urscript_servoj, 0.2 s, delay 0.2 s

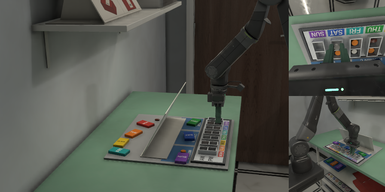R joints 14 37 101 0 42 -13, 453 -163 50, 0 0 -100, 1 100 0, 15. Torso joints 441. Base. Camera 350 1448 645, 24 -93 -29, -97 -24 -3
servoj([0.2390, 0.6392, 1.7710, 0.0021, 0.7314, -0.2347])
rq_move(220)
set_torso([0.441])
set_base([0.000, 0.000, 0.0000])

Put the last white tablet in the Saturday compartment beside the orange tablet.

servoj([0.2385, 0.6499, 1.7744, 0.0026, 0.7182, -0.2344])
rq_move(178)
set_base([0.000, 0.000, 0.0002])
